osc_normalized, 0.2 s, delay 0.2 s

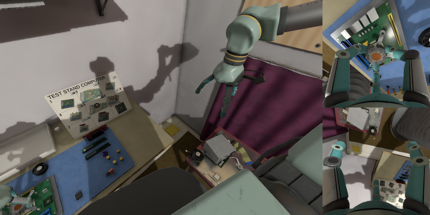R 340 -394 1146, 0 0 -100, 0 100 0, 142, tips 0 -82 147, 71 41 147, -71 41 147. L 392 416 873, 0 0 -100, 96 27 0, 46, tips 0 31 146, 27 -15 146, -27 -15 146. Base. Camera 97 -34 1473, 63 -30 -71, -43 -90 0

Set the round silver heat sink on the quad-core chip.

[-0.002, -0.001, 0.000, 0.000, 0.000, 0.000, -1.00, 0.000, 0.000, 0.000, 0.000, 0.000, 0.000, 0.000, 0.000, 0.000, 0.000, 0.000, 0.000, 0.000, 0.000, 0.000, 0.56, 0.000, 0.000, 0.000, 0.000, 0.000, 0.000, 0.000, 0.000, 0.000, 0.000, 0.000, 0.000]
